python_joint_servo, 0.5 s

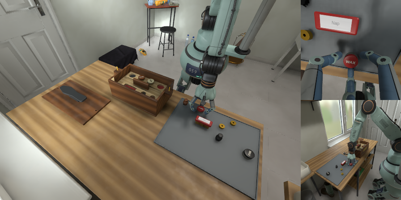R joints -16 31 125 11 12 116, 365 133 27, 4 10 -99, -36 -93 -10, 50, tips 0 -33 147, 29 17 146, -29 16 146. Torso joints 268. Base. Camera 888 145 561, -59 -36 -72, -53 85 1
arm.servo_j([-0.276, 0.545, 2.180, 0.195, 0.216, 2.029])
arm.gripper.move(0.050)
arm.move_thumb(0.000, -0.033, 0.147)
arm.move_index(0.029, 0.017, 0.146)
arm.move_middle(-0.029, 0.016, 0.146)
torso.move(0.268)
base.move(0.000, 0.000, 0.000)

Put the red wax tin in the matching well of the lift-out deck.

arm.servo_j([-0.276, 0.544, 2.180, 0.195, 0.215, 2.030])
arm.gripper.move(0.031)
arm.move_thumb(0.000, -0.024, 0.147)
arm.move_index(0.021, 0.012, 0.147)
arm.move_middle(-0.020, 0.012, 0.147)
